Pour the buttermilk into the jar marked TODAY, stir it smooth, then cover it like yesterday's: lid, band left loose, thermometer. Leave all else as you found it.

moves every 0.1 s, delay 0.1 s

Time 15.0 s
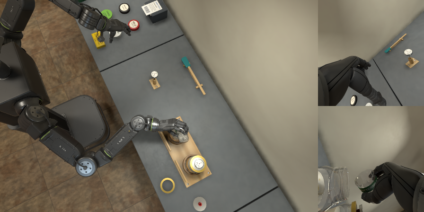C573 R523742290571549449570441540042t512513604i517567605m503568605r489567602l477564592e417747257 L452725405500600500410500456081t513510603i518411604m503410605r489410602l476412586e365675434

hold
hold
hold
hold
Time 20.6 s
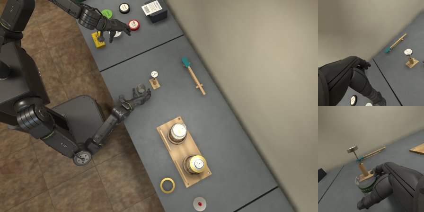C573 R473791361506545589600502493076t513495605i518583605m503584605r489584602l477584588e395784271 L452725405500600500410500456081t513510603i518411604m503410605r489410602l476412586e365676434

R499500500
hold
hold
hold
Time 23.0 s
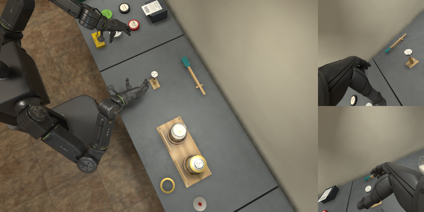C573 R472732351506545589600502493076t513495605i518583605m503584605r489584602l477584588e414758262 L452725405500600500410500456081t513510603i518411604m503410605r489410602l476412586e365676434

hold
B502496499
B505488498
B508479496
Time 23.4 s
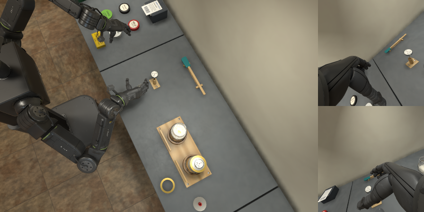C573 R474732349506545589600501492076t513495605i518583605m503584605r489584602l477584588e416758260 L453724403500600500410500457081t513510603i518411604m503410605r489410602l476412586e367676433

B511471494
B514463492
B517455491
B520449490
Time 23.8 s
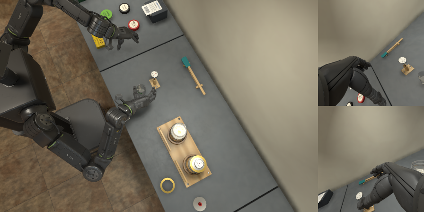C573 R487732333508545589599501490076t513495605i518583605m503584605r489584602l477584588e425758248 L468725387500600500409500459081t513510603i518411604m503410605r489410602l476412586e380676421

B522444489
B523439488
B524435487
B525433486
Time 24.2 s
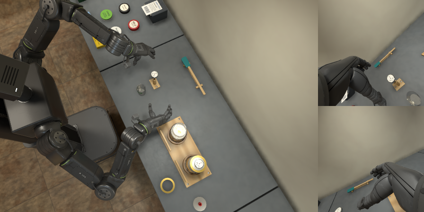C573 R506732308511545589599502487076t513495605i518583605m503584605r489584602l477584588e441758226 L489725363500600500407500462081t513510603i518411604m503410605r489410602l476412586e401676401

B526432486
B526433486
B525434487
B524436487
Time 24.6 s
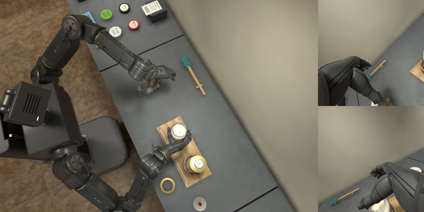C573 R524732284514545588599502483076t513495605i518583605m503584605r489584602l477584588e458758201 L509725339499600500406500465081t513510603i518411604m503410605r489410602l476412586e425676377

B523439488
B522444489
B519450490
B517457491
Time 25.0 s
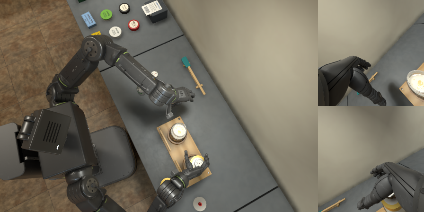C573 R542732257517545588598502480076t513495605i518583605m503584605r489584602l477584588e471758179 L529725313499600500405500469081t513510603i518411604m503410605r489410602l476412586e444675356

B514464492
B511471494
B507480496
B504489498
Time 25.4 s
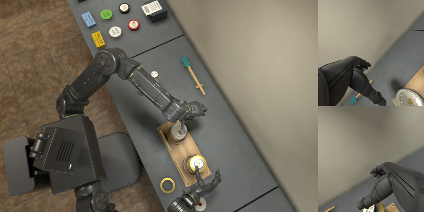C573 R548732246519545587598502478076t513495605i518583605m503584605r489584602l477584588e478758167 L536725302499600500405500470081t513510603i518411604m503410605r489410602l476412586e454675345

hold
hold
hold
hold
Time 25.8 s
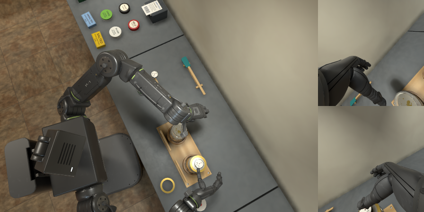C573 R548732246519545587598501478076t513495605i518583605m503584605r489584602l477584588e479758166 L536724302500600500405500470081t513510603i518411604m503410605r489410602l476412586e455675344

hold
hold
hold
hold
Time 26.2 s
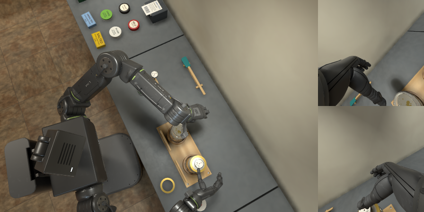C573 R549732246519545587598502478076t513495605i518583605m503584605r489584602l477584588e478758166 L537725302500600500405500470081t513510603i518411604m503410605r489410602l476412586e455676344

hold
hold
hold
hold
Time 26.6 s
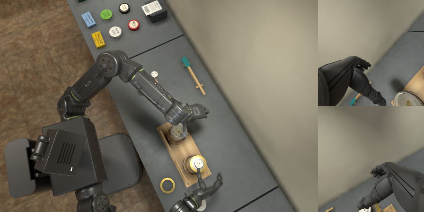C573 R549732246519545587598502478076t513495605i518583605m503584605r489584602l477584588e478758166 L537725302500600500405500470081t513510603i518411604m503410605r489410602l476412586e455676344

Li501500500r500506501l500501500
Lm501500500r500528499l501515506
Li502500500r501552479l504541500
Lm502500500r502548457l506553479
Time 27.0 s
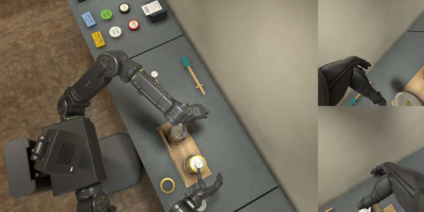C573 R549732246519545587598502478076t513495605i518583605m503584605r489584602l477584588e478758166 L536725302500600500405500470081t513510603i519411604m504410605r491439600l478429591e455676344

Lr500528459l504538462
Lr500505475l501515465
Lr501500491l500500483
Lr500500496l500500494
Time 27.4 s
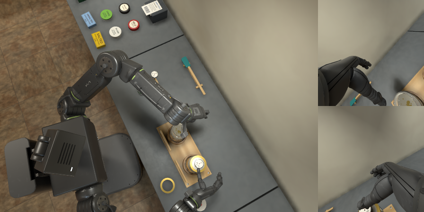C573 R549732246519545587598502478076t513495605i518583605m503584605r489584602l477584588e478758166 L537725302500600500405500470081t513511603i520411604m505410605r491466558l481467553e455676344

L500502503t500495501i500508501m500505500r501500497l501500497
L502506509t500490501i500513501m500511500
L506515518500499500500t500489501i500514501m500512500
L510525530500498500500t500487500i500511500m500512500
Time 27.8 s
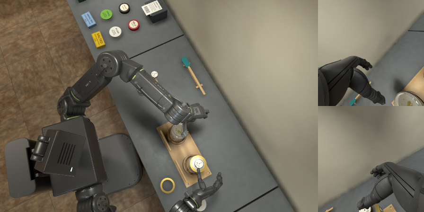C573 R549732245519545587598502478076t513495605i518583605m503584605r489584602l477584588e478758166 L538727305500600500405500470065t513500605i520425606m505421605r492466555l482467550e456677345

L515536541500497500500t500489500i500504500m500510500
L518543550500497499500t500495500i500504500m500505500
L518547555500497499500t500498500i500500499m500501500e506527522
L517548557500497499500t500491500i500505500m500503500r500500499e506528520
